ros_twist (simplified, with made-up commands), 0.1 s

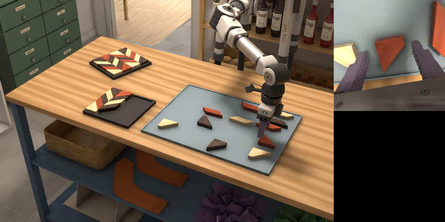R 813 308 67, 0 -8 -100, -100 -6 0, 64. Base. Camera 2059 661 1009, -71 -42 -56, -50 86 -2

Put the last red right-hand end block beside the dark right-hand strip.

twist: {linear: {x: 0.000, y: 0.000, z: 0.000}, angular: {x: 0.00, y: 0.00, z: 0.00}}
gripper: {position: 0.064}
cmd_vel: {linear: {x: 0.000, y: 0.017}, angular: {z: 0.00}}
